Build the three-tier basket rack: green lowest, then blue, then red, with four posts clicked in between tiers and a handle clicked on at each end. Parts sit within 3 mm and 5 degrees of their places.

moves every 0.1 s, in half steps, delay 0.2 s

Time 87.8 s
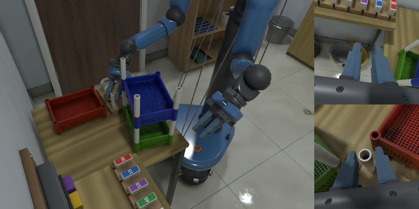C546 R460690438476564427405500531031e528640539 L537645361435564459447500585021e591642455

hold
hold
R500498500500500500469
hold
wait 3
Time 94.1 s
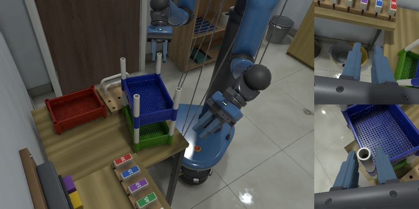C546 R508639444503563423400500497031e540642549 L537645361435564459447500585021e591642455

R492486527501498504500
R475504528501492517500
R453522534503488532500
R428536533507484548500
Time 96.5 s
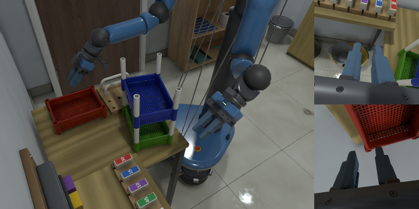C546 R413679446445576466548496413031e505626520 L537645361435564459447500585021e591642455

hold
R502500501
hold
hold
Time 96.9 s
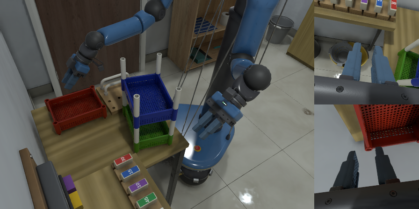C546 R411680446445576467551500414031e503624518 L537645361435564459447500585021e591642455

hold
hold
R501500498
hold
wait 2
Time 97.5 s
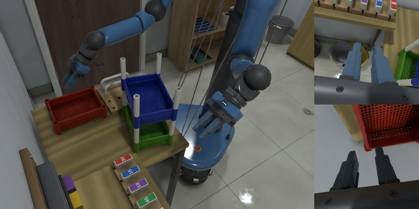C546 R411680445445576467551500414031e503624518 L537645361435564459447500585021e591642455

R499520502
R499542502
R499550502
R499550502
R499544502
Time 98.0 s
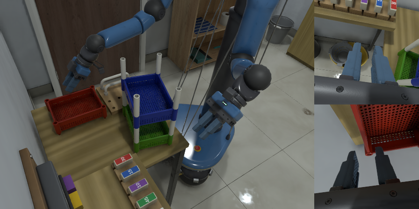C546 R411686445445576467551500414031e501623516 L537645361435564459447500585021e591642455

R500532500
R502516501
hold
hold
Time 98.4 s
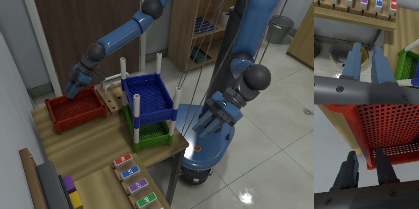C546 R411695446445576467551500414031e499620515 L537645361435564459447500585021e591642455

R500500500
hold
hold
R500498500500500500469
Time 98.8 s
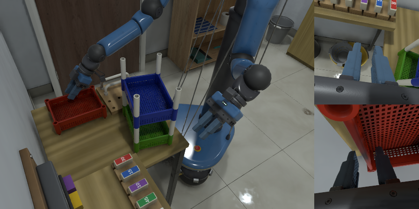C546 R411695446445576467551500414031e499620514 L537645361435564459447500585021e591642455

hold
hold
hold
hold
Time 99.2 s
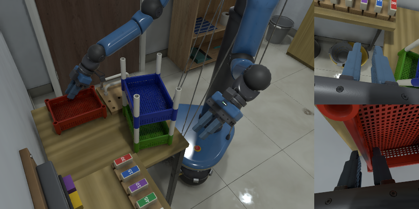C546 R411695446445576467551500414009e499620515 L537645361435564459447500585021e591642455

hold
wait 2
R500470500500496500500
R501438498500492500500
R504414495500484500500
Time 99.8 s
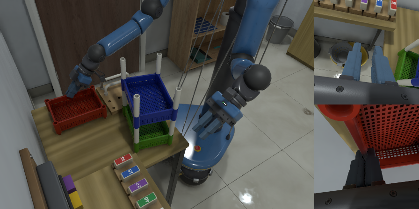C546 R411692446445577467552500414007e500621516 L537645361435564459447500585021e591642455

R507398492500476500500
R510394488500472500500
R511396484500470500500
R511396482500470500500
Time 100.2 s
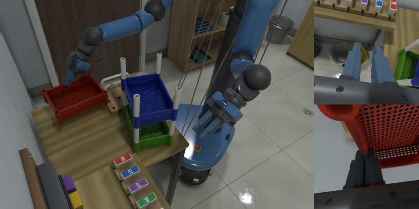C546 R412674444450577460563500422007e502625519 L537645361435564459447500585021e591642455

R514394481498468499500
R519396478498466499500
R521396477500466500500
R526398474500466500500
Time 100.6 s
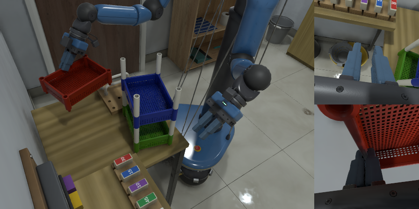C546 R416648440463577447582500443007e499622519 L537645361435564459447500585021e591642455

R531400472500466500500
R540404470500466500500
R549408466498466499500
R563422462498466499500
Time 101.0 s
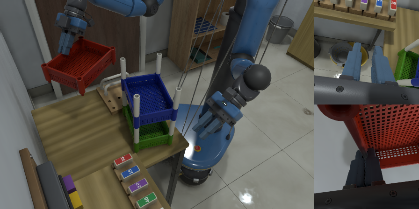C546 R423627434477577440594501466007e493616514 L537645361435564459447500585021e591642455

R576434460500468500500
R589452459501468498500
R595466459501470498500
R599476460500470500500
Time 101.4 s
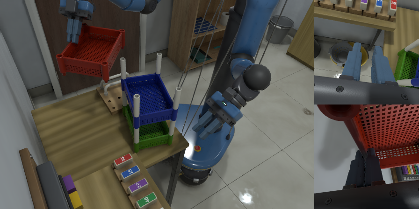C546 R437613426491577436599501487007e492612509 L537645361435564459447500585021e591642455

R603484461500470500500
R602492463499472498500
R600496464499474498500
R595500465500476500500
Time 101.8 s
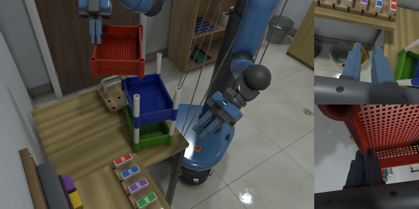C546 R462609416508577436599501513007e499611502 L537645361435564459447500585021e591642455

R585506466500478500500
R566510473501484498500
R545512482501490498500
R523506492498494499500
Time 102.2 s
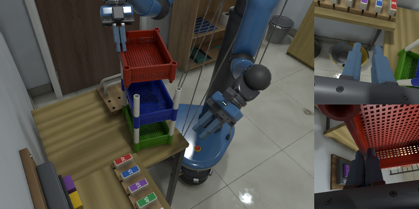C546 R480610409518577438596501529007e505612498 L537645361435564459447500585021e591642455

hold
R500500500
hold
R500500500
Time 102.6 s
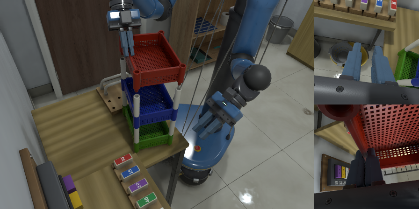C546 R483611407520576438595501531007e507613498 L537645361435564459447500585021e591642455

R500510500502500499500
R499524502
R501526502
R499522502
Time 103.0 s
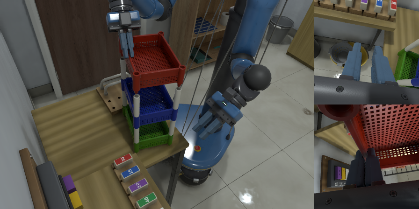C546 R483614407520577439595500531007e507614499 L537645361435564459447500585021e591642455

R500520500
R500520500
R502516501
R500510500
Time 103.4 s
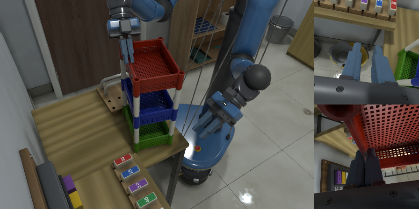C546 R483619407520577439595500531007e508616500 L537645361435564459447500585021e591642455

R499504502
hold
hold
R500500500
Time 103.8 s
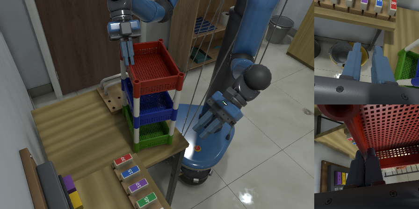C546 R483620407520576439595500531007e508616501 L537645361435564459447500585021e591642455

hold
hold
hold
R500498500500500500500
hold
hold
hold
R500498500500500500515
R502500501
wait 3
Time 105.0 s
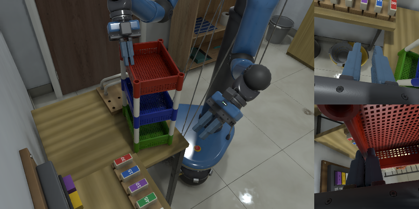C546 R483620407520576439595500531007e508616501 L537645361435564459447500585021e591642455

hold
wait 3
R499496502500500500510
R495480509
R494464515
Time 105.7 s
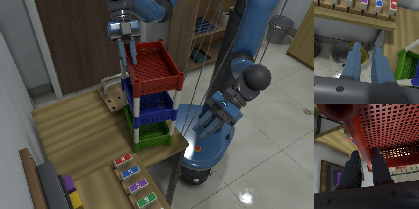C546 R483620408520576439595500531022e508616501 L537645361435564459447500585021e591642455

R492464514
R487474515501502498500
R466480524502508492500
R442486533503514488500
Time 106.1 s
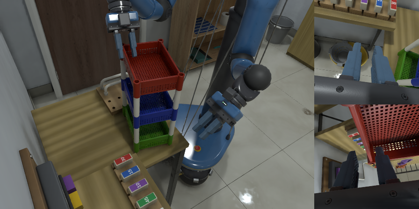C546 R481613411520576439595500531032e506614500 L537645361435564459447500585021e591642455

R427498545504520485500
R421514558504524480500
R431536565504524478500
R448554566504526478500
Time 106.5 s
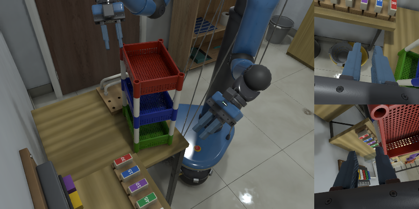C546 R466612421520576438598487516032e499614505 L537645361435564459447500585021e591642455

R467566565504526478500
R481574565505526476500
R491576566507526477500
R496574565507526477500
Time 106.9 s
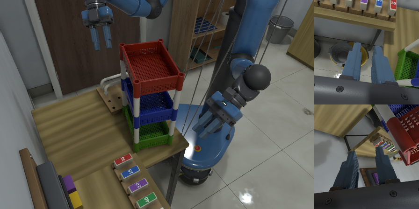C546 R458626435521574436595470496032e499622518 L537645361435564459447500585021e591642455

R498572566505528476500
R498572566505528476500
R498570566505526476500
R495570567507526477500
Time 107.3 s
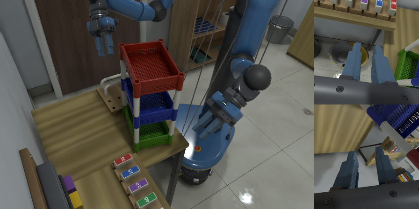C546 R457643450521573435585454476032e506631530 L537645361435564459447500585021e591642455

R495574567507526477500
R493574567505526476500
R493576569505524474500
R492580571505524474500
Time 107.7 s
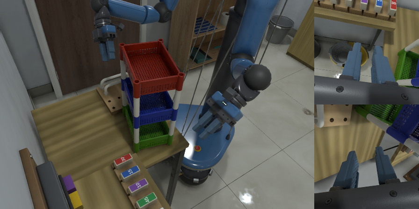C546 R456659465521571433569441458032e513636539 L537645361435564459447500585021e591642455

R491580568504524478500
R489576566506522479500
R490566555505518483500
R492554543504514487500
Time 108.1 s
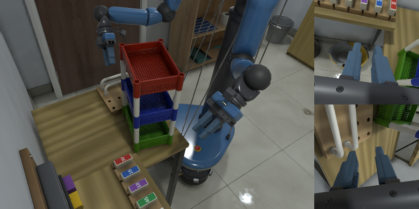C546 R454677480522570432548431445032e517638546 L537645361435564459447500585021e591642455

R496540530503510490500
R496526520504506495500
R499512512
hold
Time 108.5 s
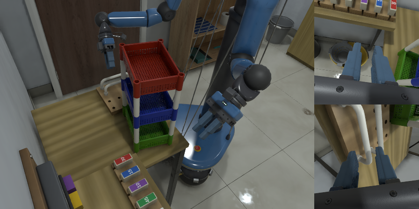C546 R453686488522569431538429440032e517638548 L537645361435564459447500585021e591642455

R502500501500500500500
hold
R501502496
R507508481
R516516467
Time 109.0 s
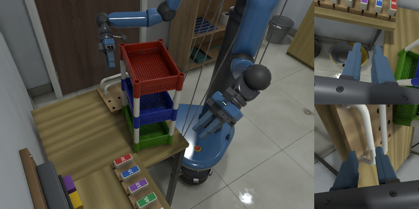C546 R453687488522569431537429440032e517638548 L537645361435564459447500585021e591642455

R520526466
R519530470499502502500
R518528474
R514522479500500500500
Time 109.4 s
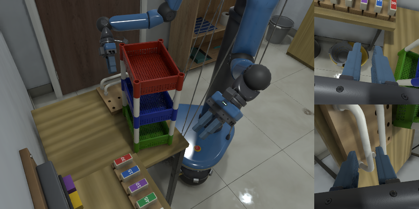C546 R456691482522570431537429440032e519639546 L537645361435564459447500585021e591642455

R507512490
hold
hold
hold
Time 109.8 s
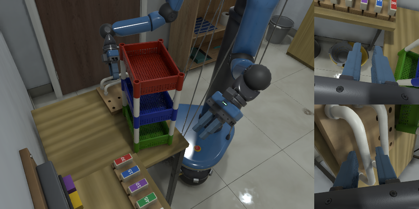C546 R459695478521570431537429440032e520639546 L537645361435564459447500585021e591642455

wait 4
R499500502500500500469
hold
R500498500
hold
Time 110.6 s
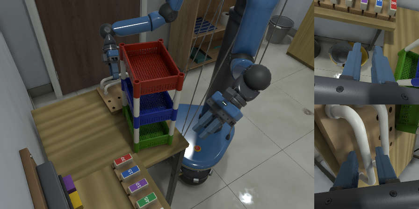C546 R458695478521570431537429440032e520639546 L537645361435564459447500585021e591642455

hold
R500500500
hold
hold
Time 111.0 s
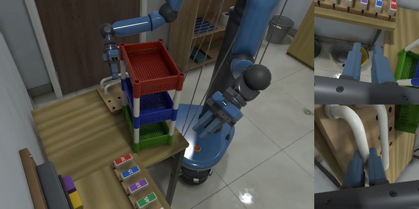C546 R458695478521570431537429440012e520639546 L537645361435564459447500585021e591642455

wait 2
R500476500
R500450500
R501426498
R500410494
R500402485498502499500
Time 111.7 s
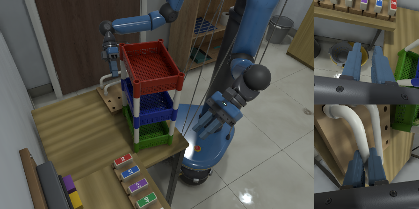C546 R458688478521570431537430440012e521639546 L537645361435564459447500585021e591642455

R500398477498504499500
R501398469500506500500
R502400463500506500500
R503402461499508498500
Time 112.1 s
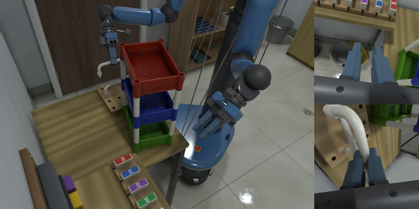C546 R458666474519570431536430439012e520639544 L537645361435564459447500585021e591642455

R504404457499510498500
R507404454500508500500
R508406452500508500500
R510408451498508499500
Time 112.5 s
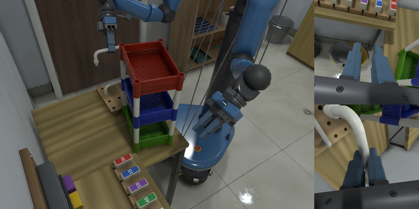C546 R459647467515570430532429437012e516637541 L537645361435564459447500585021e591642455

R513410449498508499500
R516412446500508500500
R519412443500508500500
R522416440500506500500
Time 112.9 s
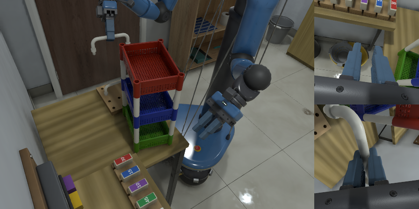C546 R461624454510570429527429435012e507631529 L537645361435564459447500585021e591642455

R526418439500504500500
R532424434500504500500
R537432430
R544444425498502501500
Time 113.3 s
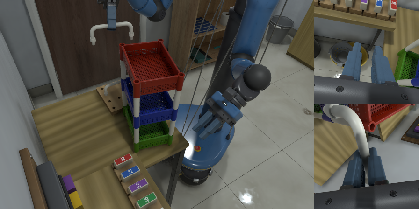C546 R466605441507570429524430433012e502623516 L537645361435564459447500585021e591642455

R552458421
R559474419500502500500
R563488420
R566500421
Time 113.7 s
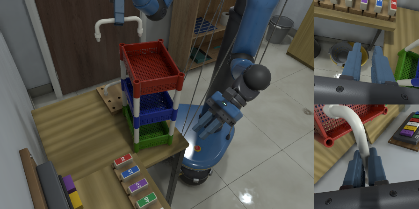C546 R477594423505570428523429433012e505616502 L537645361435564459447500585021e591642455

R568510422
R570514424
R569516428498502499500
R563516435
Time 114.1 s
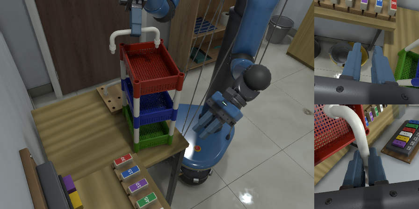C546 R491595405505570429523430433012e514613494 L537645361435564459447500585021e591642455

R555512445
R541506460
R526504474
R512502489
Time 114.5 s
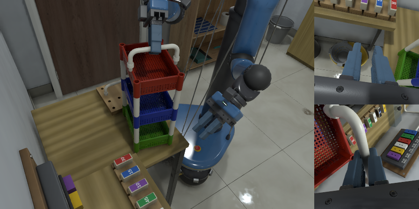C546 R505598391504570428522429433012e521611489 L537645361435564459447500585021e591642455

hold
hold
hold
R500500500
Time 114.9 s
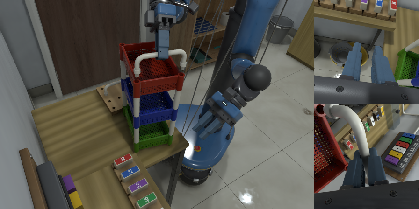C546 R507598389504569428522429433012e522610488 L537645361435564459447500585021e591642455

R500506500
R500518500500502500500
R500526500
R501524502
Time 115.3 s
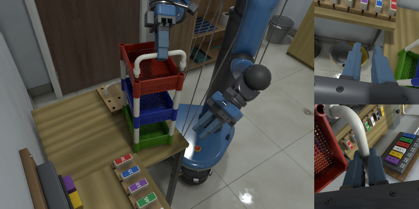C546 R507600389504569428522429433012e522611488 L537645361435564459447500585021e591642455

R499520502
R500520500
R500526500
R500530500
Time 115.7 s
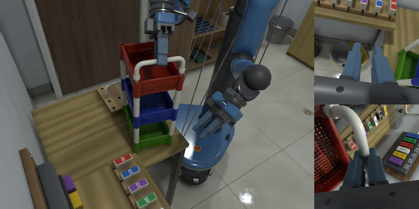C546 R507606389504570428522429433012e523614491 L537645361435564459447500585021e591642455

R499534502
R500544500
R501550498
hold
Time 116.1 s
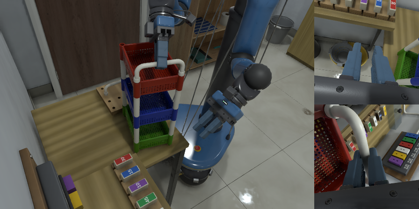C546 R507607389504567425521427436013e524616493 L538644362435564459447500585021e591642455

R500536500
R499514502
R499504502
R499502502
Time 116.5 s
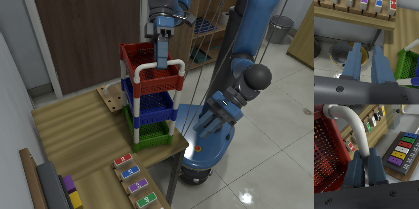C546 R507607389504567426521427435013e524616493 L537645361435564459447500585021e591642455

R499502502
hold
hold
R500502500502500501514
